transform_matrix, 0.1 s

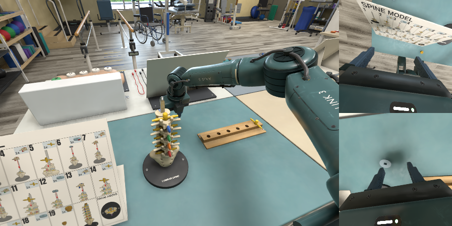R 619 -203 85, 22 3 -97, 15 -99 1, 62. L 361 298 380, 0 0 -100, 0 -100 0, 110. Base. Head -18 38. Camera 112 -27 526, 75 -24 -62, -31 -95 0
right matrix: 0.962 0.154 0.224 0.619 0.152 -0.988 0.030 -0.203 0.226 0.005 -0.974 0.085; gripper: 0.062
left matrix: 1.000 0.000 0.000 0.361 0.000 -1.000 0.001 0.298 0.000 -0.001 -1.000 0.380; gripper: 0.110
base: 0.000 0.000 0.000
head: -0.316 0.663

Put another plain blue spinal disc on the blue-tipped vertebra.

right matrix: 0.985 0.023 0.174 0.622 0.024 -1.000 -0.003 -0.173 0.174 0.007 -0.985 0.058
left matrix: 1.000 0.000 0.000 0.361 0.000 -1.000 0.000 0.298 0.000 0.000 -1.000 0.380
